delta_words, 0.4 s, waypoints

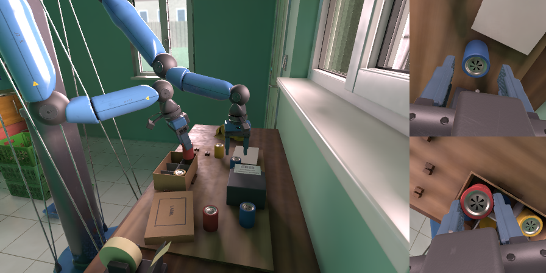R -78 345 766, 30 94 16, 48 0 -88, 42. L 120 383 771, 0 100 0, 100 0 -3, 60. Base. Camera 1282, 0 38 92, 100 1 0

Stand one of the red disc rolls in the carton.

R left 1 down 47 near 1 close 9 L right 0 B500500500
